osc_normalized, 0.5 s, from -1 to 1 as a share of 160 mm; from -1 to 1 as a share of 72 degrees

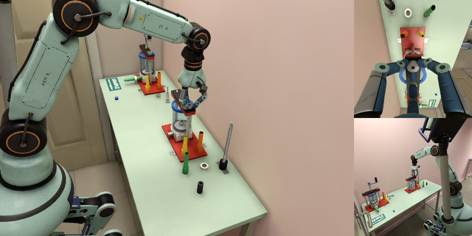R 502 14 212, -1 0 -100, -86 50 1, 21, tips 0 -18 146, 16 9 146, -16 9 146. Base. Camera 158 -691 741, 31 73 -60, 93 -36 3

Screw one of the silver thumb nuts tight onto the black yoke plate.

[-0.003, 0.000, -0.003, -0.009, 0.001, -0.826, 0.92, 0.000, 0.009, -0.008, -0.019, -0.008, -0.009, 0.020, -0.010, -0.014, 0.000, 0.000, 0.000]
